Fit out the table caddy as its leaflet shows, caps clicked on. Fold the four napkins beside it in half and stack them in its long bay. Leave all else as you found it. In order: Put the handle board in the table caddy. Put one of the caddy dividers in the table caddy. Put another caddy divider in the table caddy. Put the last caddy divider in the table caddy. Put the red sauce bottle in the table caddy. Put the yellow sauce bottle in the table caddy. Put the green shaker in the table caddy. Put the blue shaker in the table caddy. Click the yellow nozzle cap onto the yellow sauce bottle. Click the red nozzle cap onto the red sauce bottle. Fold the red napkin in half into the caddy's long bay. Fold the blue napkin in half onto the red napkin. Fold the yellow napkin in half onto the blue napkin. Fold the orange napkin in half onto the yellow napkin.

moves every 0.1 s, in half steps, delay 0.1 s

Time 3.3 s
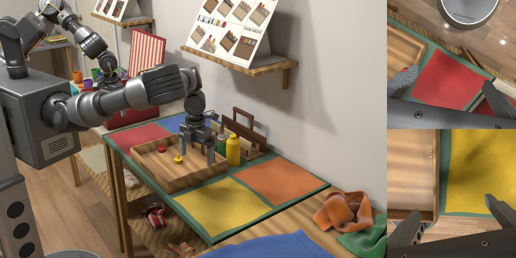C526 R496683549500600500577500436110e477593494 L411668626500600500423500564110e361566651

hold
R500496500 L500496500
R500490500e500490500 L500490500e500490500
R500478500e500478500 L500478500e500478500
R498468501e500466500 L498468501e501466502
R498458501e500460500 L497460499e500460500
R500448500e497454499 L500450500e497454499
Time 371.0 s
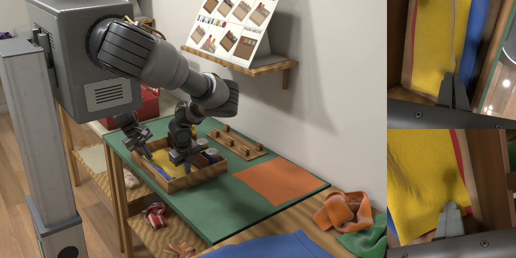C526 R487712575508596525583479552000e516613516 L448709600539592510422538450001e397612649

L504494500489500517514
L504492503487500523500
L503492501487500523500e548474509
L501492502488500520500e544476506
L499494503489500517500
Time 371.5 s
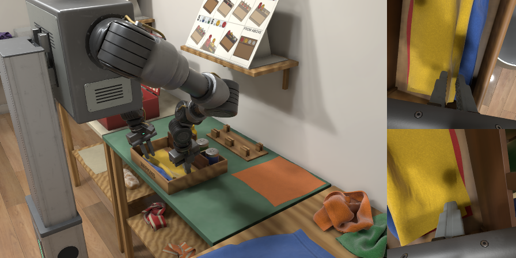C526 R487712575508596525583479552000e516612516 L449707600524597500417520447015e406606651

L498496501491500514500
L500498500495500512500
hold
hold
L500498500
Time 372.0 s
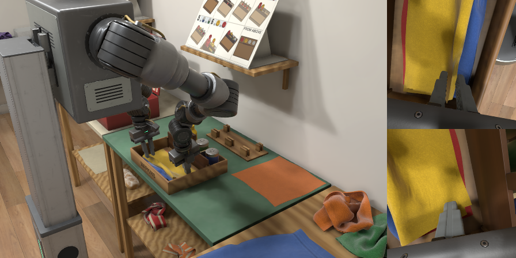C526 R487713575508596525583479552000e516613516 L449707600516599496416511447015e410605651

hold
hold
R500496500 L500498500498500501500
R499490498 L497496499
R499482498 L496492497497500504500
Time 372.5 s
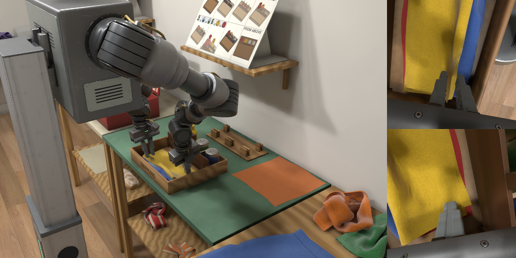C526 R487712575508596525583479552000e516612516 L448707600515599495416510447015e410604652

R496476497 L494488497497500506500
R495470496499500503500 L497480495497500506500
R494468494497500504500 L498474496497500504500
R494466492497500506500 L502470499497500504500
R491466491495500507500 L501470502497500504500
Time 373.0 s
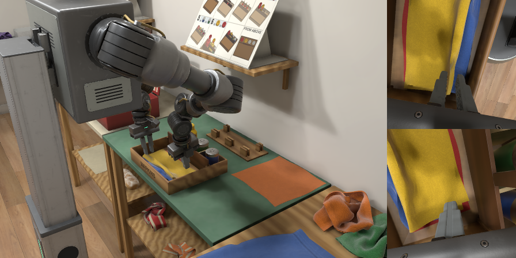C526 R485704574506597524583482553000e520609516 L448701600511599492416505446015e412601653

R492466493495500507500 L504470503497500504500
R492466493497500506500 L506472503
R493466490497500506500 L508472502499500503500
R492468486495500507500 L511472503
R492466486495500507500e515478503 L513470502499500503500
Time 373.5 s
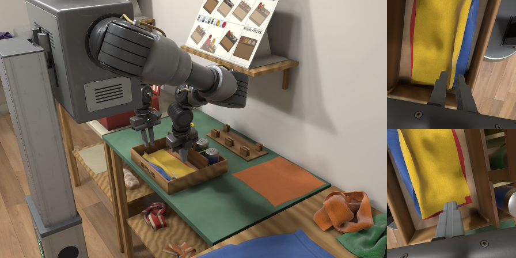C526 R483695572500598520584489553000e523605515 L450694601509599491416503446015e414596655

R493468488495500507500 L511472503
R492468489495500507500 L512472505
R493468488495500507500 L511472503498500501500
R493470488495500507500 L511474503499500503500
R494474489497500506500 L508478502
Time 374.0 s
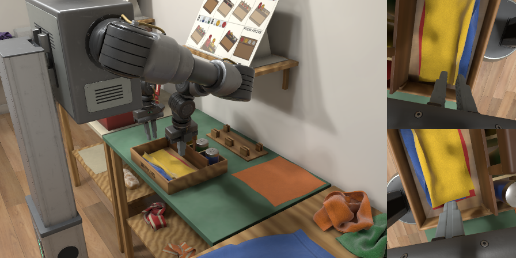C526 R482687568493598516584497553000e527600515 L452686602508599490416501446015e417591656

R496482493497500504500 L505484502
R497488495497500504500 L504490500
hold
L500498500
R500500500
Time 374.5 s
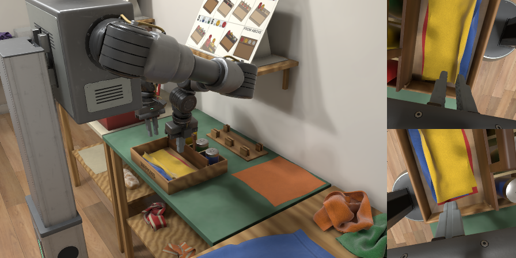C526 R481684567491599515585500553000e528599515 L453684602507599490416501446015e418589656

hold
R502500499500500500510
R508500494500500500507
R516500487500500500510
R529498478
R539498470501500502512
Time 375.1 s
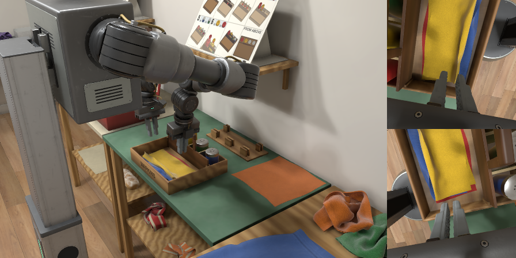C526 R484684565491599515584500554010e530598512 L453684602507599490416501446015e418589656

R552500461
R558500456503500501509
R562500455e541486440
R561502456500500500505
R563506464500500500500
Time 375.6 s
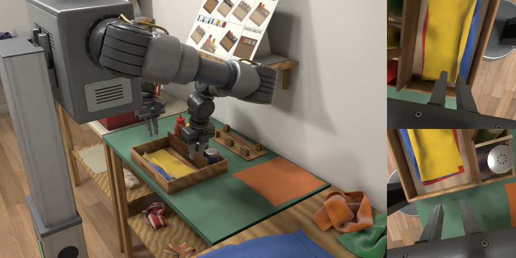C526 R499684554490598516585500553034e541596497 L453684602507599490416501446015e418589656

R565512472501500502500
R569518486
R569526493503500501500
R570528499503500501500
R569528502
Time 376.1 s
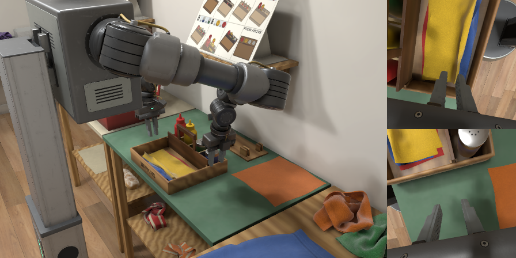C526 R516689551489598517584500554034e545596487 L453684602507599490416501446015e418589656

R571526501503500501500
R571528501
R571528501e501498497
R570528499503500501500e500498504
R571526501
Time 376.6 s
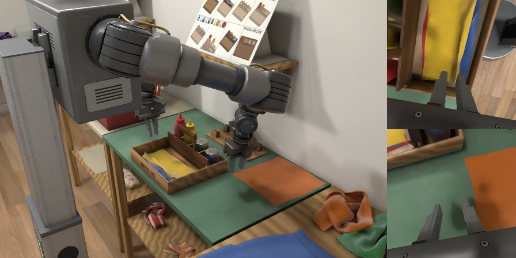C526 R535697551488597519584500554034e545597485 L453684602507599490416501446015e418589656

R571526501
R568528505503500501500
R565532506
R562538515
R552542522
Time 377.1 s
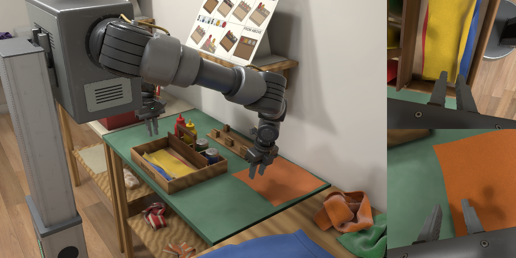C526 R552705553487597520584500554034e541600493 L453684602507599490416501446015e418589656

R541544521
R530540518499502498500e416544592
R520532512e420544572
R509520509e442536540
R504512503e468522517
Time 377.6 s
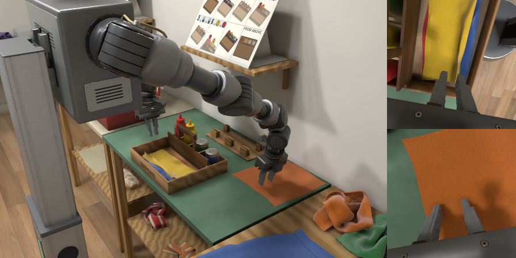C526 R559714556487597520585500553034e523610511 L453684602507599490416501446015e418589656

R501506502e488510504
hold
hold
R500500500500500500500
hold
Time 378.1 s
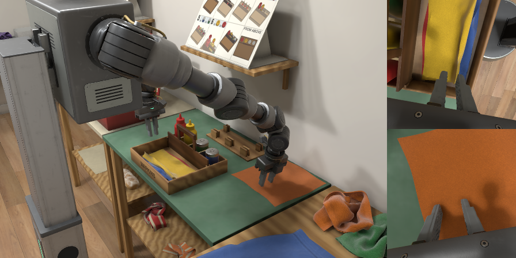C526 R559714557487597520585500553034e522611512 L453684602507599490416501446015e418589656

hold
R500502500
hold
R498502501
R500502500
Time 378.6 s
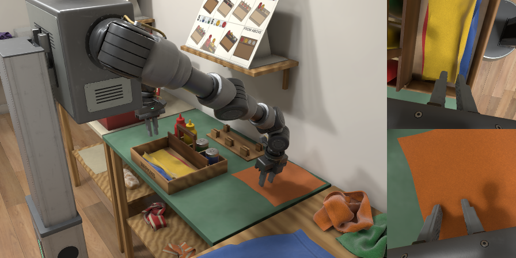C526 R559715557487597520585500553034e521612512 L453684602507599490416501446015e418589656

R500504500
R500504500
hold
R497502499
R495504498
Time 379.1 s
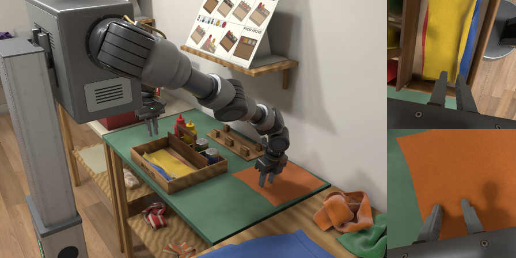C526 R559716557487597520585500553034e521613512 L453684602507599490416501446015e418589656

R490504494
R485504490
R479506486
R472504481
R467504477
